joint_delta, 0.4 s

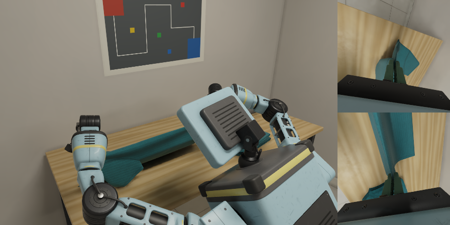R joints 156 42 -94 90 -86 92 -39, 615 -250 211, 38 -3 -92, 92 -6 38, 4. L joints 149 47 -87 71 90 -92 -70, 665 377 211, 38 -2 -92, 92 -6 39, 4. Torso joints 246. Base. Camera -222 652 779, 72 -57 -39, -62 -78 -2

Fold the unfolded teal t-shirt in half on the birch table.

R466555535629464506574497 L488587494648499527563497
